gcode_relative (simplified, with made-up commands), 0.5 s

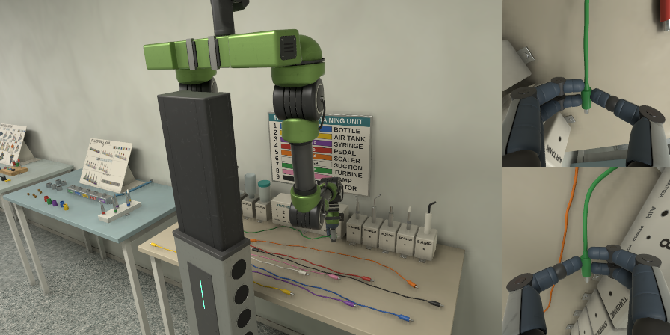R 440 -102 55, 20 15 -97, 76 60 25, 7, tips 0 -13 128, 12 10 130, -12 12 130. L 328 460 54, 8 -2 -100, -95 31 -8, 7, tips 0 13 128, 12 -11 130, -12 -11 131. Base. Camera -709 -805 866, 67 67 -33, 69 -72 -8

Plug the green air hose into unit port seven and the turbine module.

T1 G91 G1 X8.7 Y-38.5 Z8.0 A-3.4 B3.8 C17.3 S0.0
T2 G91 G1 X21.8 Y-75.6 Z8.0 A-0.7 B-2.5 C-18.0 S0.0
